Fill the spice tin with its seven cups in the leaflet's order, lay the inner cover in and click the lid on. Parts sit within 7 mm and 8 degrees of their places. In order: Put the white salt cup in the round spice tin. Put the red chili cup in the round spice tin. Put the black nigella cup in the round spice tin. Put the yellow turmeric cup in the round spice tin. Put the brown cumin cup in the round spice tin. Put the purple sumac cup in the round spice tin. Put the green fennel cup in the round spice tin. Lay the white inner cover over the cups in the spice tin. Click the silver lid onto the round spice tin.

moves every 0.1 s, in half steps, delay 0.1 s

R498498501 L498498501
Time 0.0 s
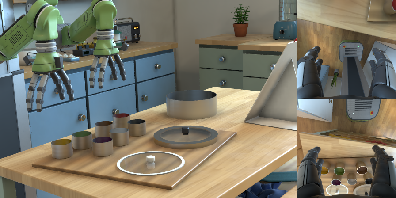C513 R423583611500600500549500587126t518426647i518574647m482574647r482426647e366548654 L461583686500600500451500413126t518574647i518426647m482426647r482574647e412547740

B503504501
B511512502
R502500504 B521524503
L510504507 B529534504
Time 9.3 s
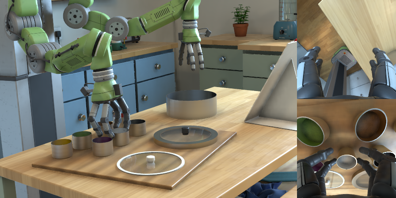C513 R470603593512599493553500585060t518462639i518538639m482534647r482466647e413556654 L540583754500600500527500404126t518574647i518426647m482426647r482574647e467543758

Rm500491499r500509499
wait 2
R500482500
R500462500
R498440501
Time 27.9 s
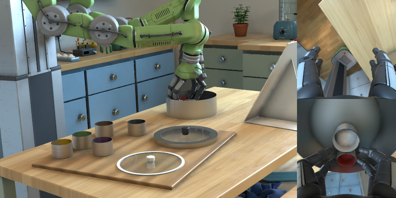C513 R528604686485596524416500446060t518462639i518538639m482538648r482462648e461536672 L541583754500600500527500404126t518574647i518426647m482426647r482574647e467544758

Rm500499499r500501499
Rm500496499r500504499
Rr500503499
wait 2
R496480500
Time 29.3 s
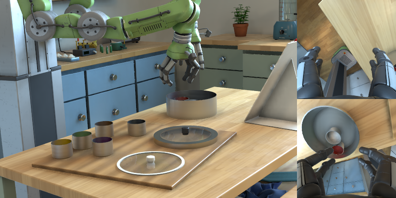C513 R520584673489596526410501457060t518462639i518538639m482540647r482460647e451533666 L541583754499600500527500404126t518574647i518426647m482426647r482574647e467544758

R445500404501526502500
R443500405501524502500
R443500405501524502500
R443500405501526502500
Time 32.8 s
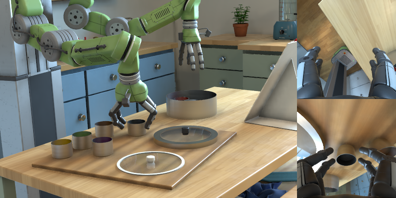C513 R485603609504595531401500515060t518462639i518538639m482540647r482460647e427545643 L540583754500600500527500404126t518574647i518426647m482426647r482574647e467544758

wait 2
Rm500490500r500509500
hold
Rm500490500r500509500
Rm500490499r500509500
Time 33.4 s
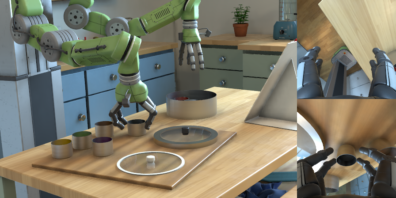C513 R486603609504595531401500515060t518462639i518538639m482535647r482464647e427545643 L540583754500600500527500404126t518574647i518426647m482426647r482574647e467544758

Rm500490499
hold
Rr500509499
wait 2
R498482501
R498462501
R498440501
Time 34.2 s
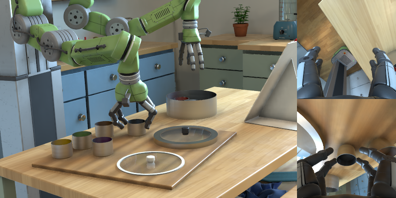C513 R485602609505595531401500515060t518462639i518538639m482533648r482466648e427545643 L540583754500600500527500404126t518574647i518426647m482426647r482574647e467544758

R498428501
R498438501
R498458501
R498478501
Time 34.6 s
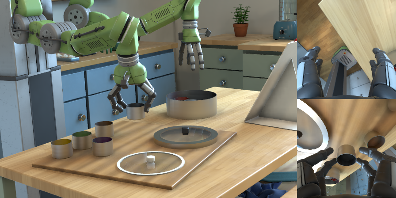C513 R485590609505595530401500515060t518462639i518538639m482532648r482466648e427538643 L540583754500600500527500404126t518574647i518426647m482426647r482574647e467544758

R498490501
hold
hold
R509498516500502500500
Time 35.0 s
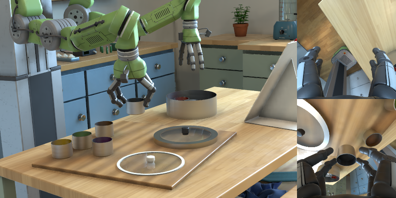C513 R485586609505595531401500515060t518462639i518538639m482532648r482466648e428536643 L540583754500600500527500404126t518574647i518426647m482426647r482574647e467544758

R521496534500504500500
R536496558500506500500
R548494575499508498500
R555492585498510501500
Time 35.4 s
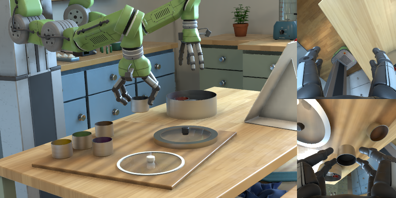C513 R490586616505595530402500518060t518462639i518538639m482532648r482466648e429538646 L540583754500600500527500404126t518574647i518426647m482426647r482574647e467544758

R556492589498510501500
R559492590499510498500
R559494590501510497500
R557494591500510500500
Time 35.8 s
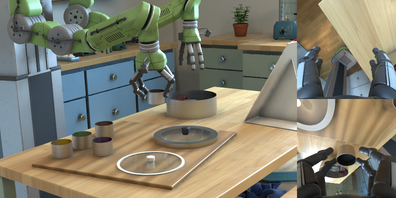C513 R503585635507596528403500525060t518462639i518538639m482532648r482466648e433542653 L540583754500600500527500404126t518574647i518426647m482426647r482574647e467544758

R557492591500512500500
R558492588499512498500
R559492590499510498500
R559490590499510498500
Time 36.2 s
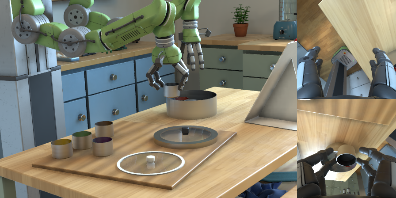C513 R514584652508596527405499532060t518462639i518538639m482532648r482466648e440545659 L540583754500600500527500404126t518574647i518426647m482426647r482574647e467544758

R558490588499510498500
R553492582499510498500
R547494573502510499500
R541496563501508497500
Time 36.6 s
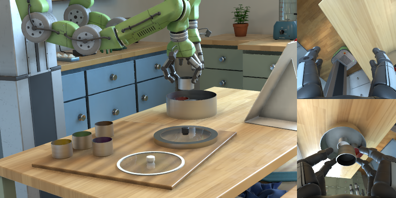C513 R529582673510596525408499540060t518462639i518538639m482532648r482466648e449543666 L541583754500600500527500404126t518574647i518426647m482426647r482574647e467544758

R534500553499506498500
R526506539499504498500
R518510527501504497500
R507514512
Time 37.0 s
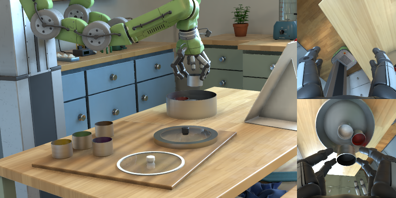C513 R537583686511596524410499544060t518462639i518538639m482532648r482466648e455541671 L541583755500600500527500404126t518574647i518426647m482426647r482574647e467544758

R499514503
R497510497
R497504497
hold
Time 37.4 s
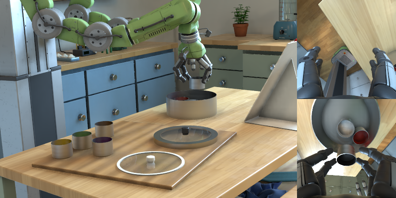C513 R539586688512596525411500545060t518462639i518538639m482532648r482466648e455542672 L541583754500600500527500404126t518574647i518426647m482426647r482574647e467544758

hold
hold
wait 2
R497498497
hold
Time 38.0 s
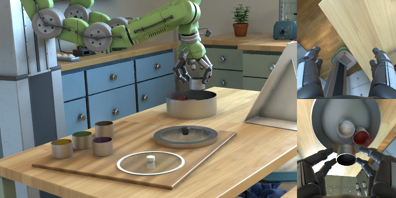C513 R539586687512596525411500545060t518462639i518538639m482532648r482466648e455543672 L541583754500600500527500404126t518574647i518426647m482426647r482574647e467544758

hold
hold
R497508497
R497518497
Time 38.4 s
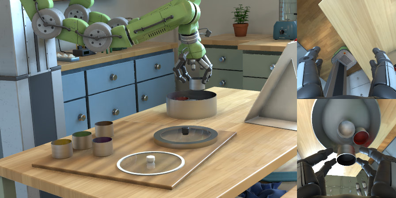C513 R539586687512596525411500545060t518462639i518538639m482532648r482466648e455543672 L541583754500600500527500404126t518574647i518426647m482426647r482574647e467544758

R498526501
R499530503499500498500
R497532503
R496530502
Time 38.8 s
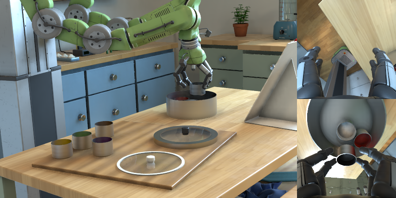C513 R539592687513596524411500545060t518462639i518538639m482532648r482466648e455544672 L541583754500600500527500404126t518574647i518426647m482426647r482574647e467544758

R497530499
R497532499
R496530500
R496524500
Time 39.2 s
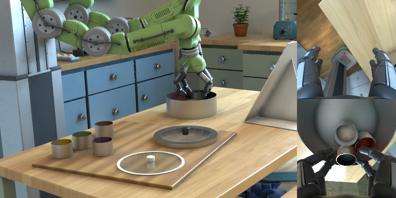C513 R539599688513596524411501545060t518462639i518538639m482532648r482466648e454547672 L541583754500600500527500404126t518574647i518426647m482426647r482574647e467544758

R497514499
R498508501
hold
hold
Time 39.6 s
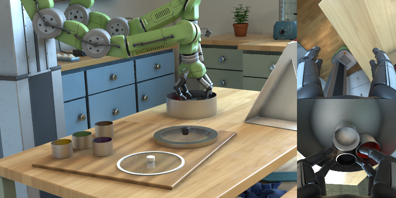C513 R539604688513596524411501545060t518462639i518538639m482532648r482466648e453548672 L541583754500600500527500404126t518574647i518426647m482426647r482574647e467544758

hold
hold
hold
hold
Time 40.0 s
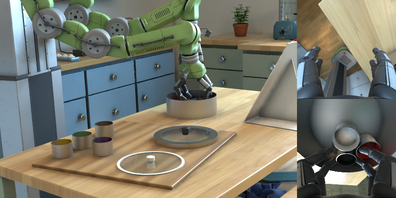C513 R539604688513596524411501545060t518462639i518538639m482532648r482466648e453548672 L541583754500600500527500404126t518574647i518426647m482426647r482574647e467544758

hold
Rm500509500r500491500
Rm500511500r500489500
Rm500511500r500489500
Rm500504499r500496499
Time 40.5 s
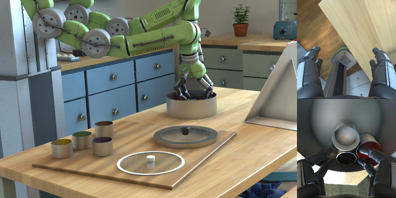C513 R539604688513596524411501545060t518462639i518538639m482540648r482459648e453548672 L541583754500600500527500404126t518574647i518426647m482426647r482574647e467544758

Rm500500499r500500499
R498498501m500498499r500502498
Rm500496499r500504498
Rm500496500r500504499
Rr500502500
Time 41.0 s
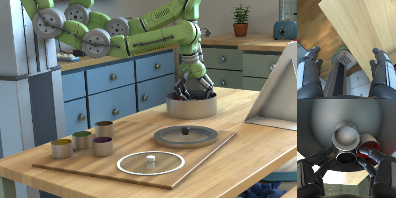C513 R539604688513596524411501545060t518462639i518538639m482538647r482462646e453548672 L541583754500600500527500404126t518574647i518426647m482426647r482574647e467544758

Rm500501500r500499501
Rm500503500r500498501
hold
Rr500499500
hold
R497488499
R497470499501500502500
R494446496m500502500
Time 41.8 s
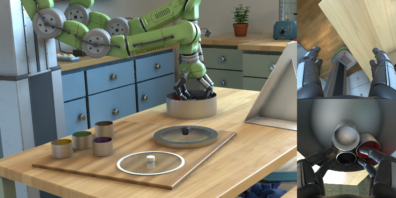C513 R539603688513596524411501545060t518462639i518538639m482538647r482461647e454548672 L541583754500600500527500404126t518574647i518426647m482426647r482574647e467544758

R490424491500502500500m500501500
R474424474500506500500
R452440449501512502500
R434466428501516502500
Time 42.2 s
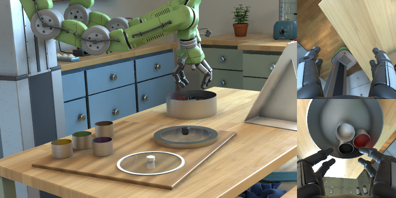C513 R537589686514596524412501547060t518462639i518538639m482539647r482461647e452545671 L541583755499600500527500404126t518574647i518426647m482426647r482574647e467544758

R426486421501516502500
R425496417501516502500e436516473 Le502502499
R425500417501518502500
R426502419501518502500
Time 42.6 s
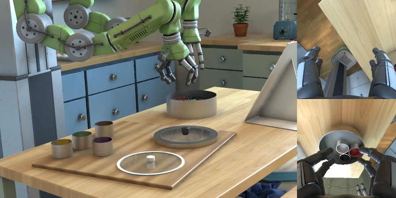C513 R522584669517596523418501557060t518462639i518538639m482539647r482461647e440550666 L540583754500600500527500404126t518574647i518426647m482426647r482574647e467544758

R426502419501518502500
R425500417501518502500
R424502420501518502500
R424502420498518501500
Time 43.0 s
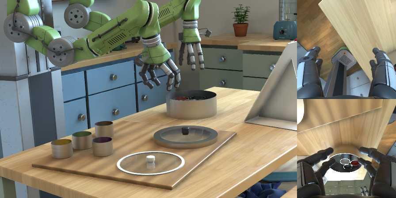C513 R507584652520595522427500568060t518462639i518538639m482539647r482461647e426553662 L540583754499600500527500404126t518574647i518426647m482426647r482574647e467544758

R425502417498518501500
R426500419501516502500
R426502419501516502500
R426502419499518503500
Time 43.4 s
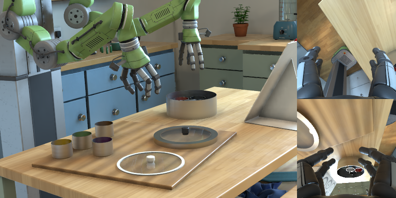C513 R491584634523595519436500577060t518462639i518538639m482539647r482461647e416554660 L540583754500600500527500404126t518574647i518426647m482426647r482574647e467544758

R424500420499518503500
R424500420500518500500
R424502420500518500500
R426502419499518503500
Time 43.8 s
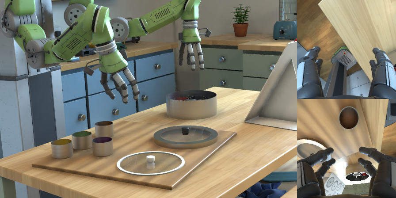C513 R475584617526595516447500585060t518462639i518538639m482539647r482461647e410553659 L540583754500600500527500404126t518574647i518426647m482426647r482574647e467544758

R426500419499518503500
R423500418498518501500
R424500420498518501500
R424500422500518500500
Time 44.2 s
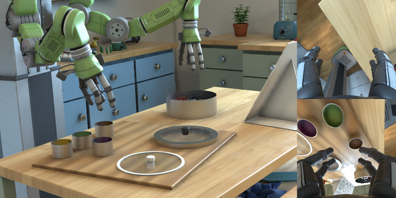C513 R462584602528595514457499590060t518462639i518538639m482539647r482461647e407551654 L540583754500600500527500404126t518574647i518426647m482426647r482574647e467544758

R426500419500518500500
R427502423498518501500
R433502431498516501500
R441504440498514501500
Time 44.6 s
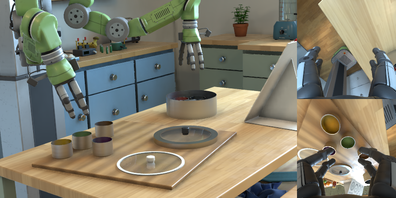C513 R444584582530595510471499596060t518462639i518538639m482539647r482461647e405549646 L540583754500600500527500404126t518574647i518426647m482426647r482574647e467544758

R451508447498512501500
R464516461498510501500
R477522477
R487526490498504501500
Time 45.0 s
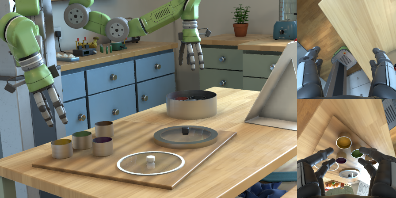C513 R435586571531595507479499598060t518462639i518538639m482539647r482461647e403549639 L540583754500600500527500404126t518574647i518426647m482426647r482574647e467544758

R495522498
R499514503
R499506503
hold
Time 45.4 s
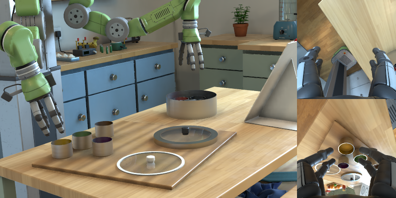C513 R432591569531595506481500598060t518462639i518538639m482539647r482461647e403551639 L540583754500600500527500404126t518574647i518426647m482426647r482574647e467544758

hold
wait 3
R500500504
hold
hold
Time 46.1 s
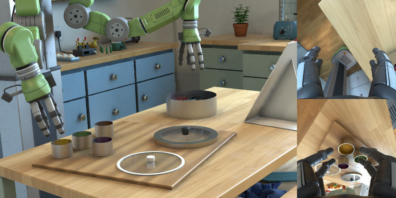C513 R432592569531595506482500598060t518462639i518538639m482539647r482461647e403551639 L540583754500600500527500404126t518574647i518426647m482426647r482574647e467544758

hold
R500514500
R500530500
R498540501
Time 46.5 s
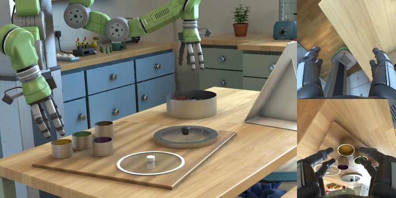C513 R433594569530595506481500598060t518462639i518538639m482539647r482461647e403552639 L540583754500600500527500404126t518574647i518426647m482426647r482574647e467544758

R498540501500500500500
R498532501
R499520503
R499510503
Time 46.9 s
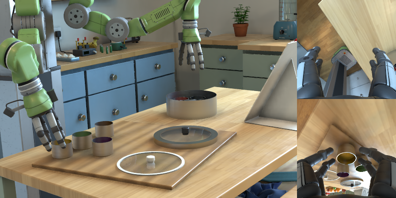C513 R433602569531595506481499598060t518462639i518538639m482539647r482461647e403555640 L540583754500600500527500404126t518574647i518426647m482426647r482574647e467544758

R499504503
hold
hold
Rm500491500r500509500
hold
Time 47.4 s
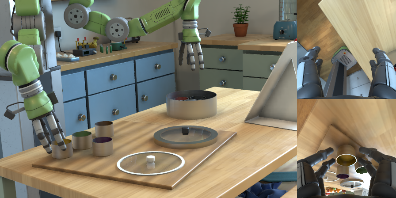C513 R433603569530595506481500598060t518462639i518538639m482539647r482461647e402556640 L540583754500600500527500404126t518574647i518426647m482426647r482574647e467544758

Rm500491500r500509500
Rm500491500r500508500
Rr500509500
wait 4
R498482501
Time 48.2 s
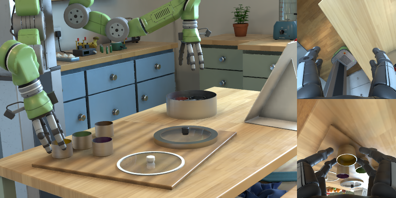C513 R433603569531595506481500598060t518462639i518538639m482534648r482467648e402555640 L540583754500600500527500404126t518574647i518426647m482426647r482574647e467544758

R498462501e501496497 Le498492501
R498442501
R499430503
R499438503
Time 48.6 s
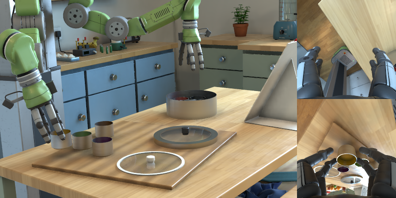C513 R433594569531595506482500598060t518462639i518538639m482534648r482467648e403554639 L540583754499600500527501404126t518574647i518426647m482426647r482574647e467543758

R501456502
R500476500
hold
hold
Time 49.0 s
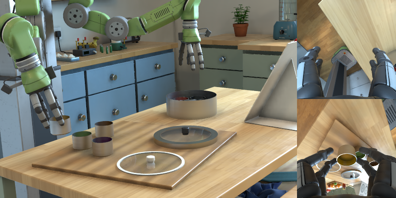C513 R433586569530595506481500598060t518462639i518538639m482534648r482467648e403550638 L540583754500600500527500404126t518574647i518426647m482426647r482574647e467543758

hold
R512498517
R528496534
R548496551500502500500
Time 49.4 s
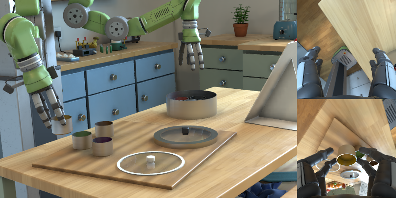C513 R435586571530595506481500598060t518462639i518538639m482534648r482467648e403550638 L540583754500600500527501404126t518574647i518426647m482426647r482574647e467543758

R563494564
R571494574500502500500
R576494578500502500500
R578496579500502500500
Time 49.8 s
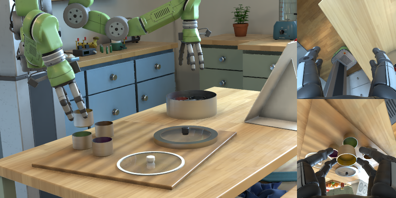C513 R447586582530595505483500599060t518462639i518538639m482534648r482467648e406553648 L540583754500600500527501404126t518574647i518426647m482426647r482574647e467543758

R577496578
R576496578502502499500
R577496578
R577496578502502499500
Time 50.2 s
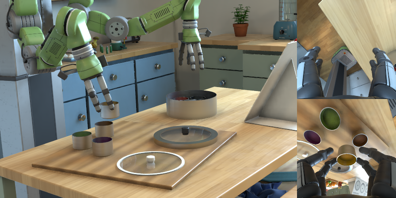C513 R464585599529596504485501599060t518462639i518538639m482534648r482467648e408557656 L540583754500600500527501404126t518574647i518426647m482426647r482574647e467543758

R577494578502502499500
R577494578500502500500
R577494578500502500500
R576496578502502499500
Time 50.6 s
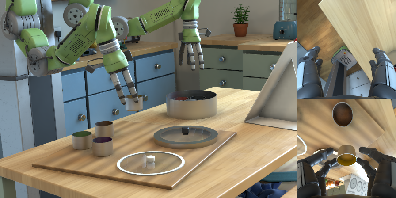C513 R483584618528596503487501599060t518462639i518538639m482534648r482467648e412559659 L540583754500600500527501404126t518574647i518426647m482426647r482574647e467543758

R577494578502502499500
R577494576502502499500
R577494576502502499500
R577494578501502497500
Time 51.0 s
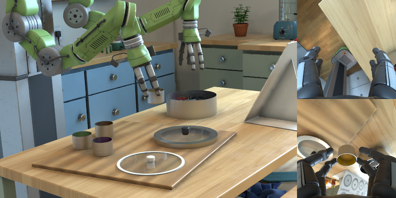C513 R500583635528596503488500599060t518462639i518538639m482534648r482467648e419560661 L540583754500600500527500404126t518574647i518426647m482426647r482574647e467543758

R577494578499502498500
R577494576500504500500
R577494576
R577494578
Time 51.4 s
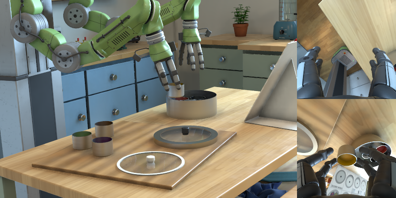C513 R517583652527596502491500600060t518462639i518538639m482534648r482467648e431558664 L540583754500600500527500404126t518574647i518426647m482426647r482574647e467543758

R577494576501502497500
R572494569
R565494563501502497500
R554496555500502500500
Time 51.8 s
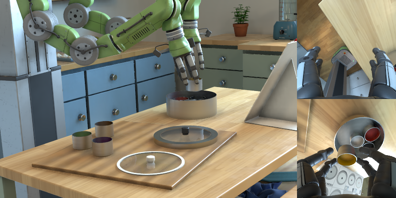C513 R533582668527596502492500600060t518462639i518538639m482534648r482467648e444553669 L541583754500600500527500404126t518574647i518426647m482426647r482574647e467543758

R546498545
R536504532501502497500
R525512522
R511516510
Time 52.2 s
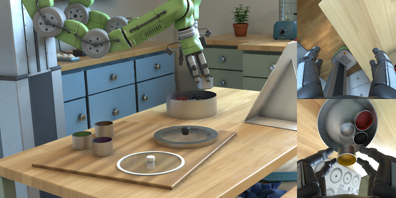C513 R543583678527596502494500600060t518462639i518538639m482534648r482467648e453548674 L541583755500600500527500404126t518574647i518426647m482426647r482574647e467543758

R501514502
R497508497
R497504497
hold
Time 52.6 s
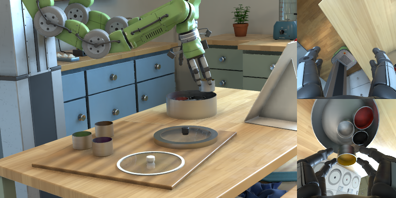C513 R544586679527596502494500600060t518462639i518538639m482534648r482467648e453549674 L540583754500600500527500404126t518574647i518426647m482426647r482574647e467543758

hold
hold
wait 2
R496498495
hold
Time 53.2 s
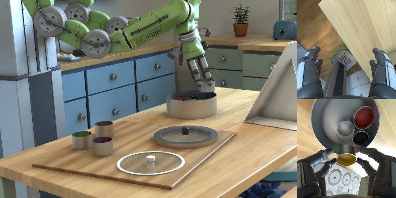C513 R544586679527596502494500600060t518462639i518538639m482534648r482467648e453549674 L541583754500600500527500404126t518574647i518426647m482426647r482574647e467543758

hold
hold
R497506497
R496516495
R498526494
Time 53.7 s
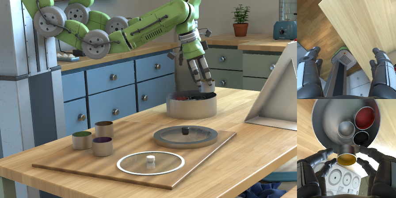C513 R544587678527596502494500600060t518462639i518538639m482534648r482467648e453549674 L541583754500600500527500404126t518574647i518426647m482426647r482574647e467543758

R501532497
R502530499
R497528499
R497530499
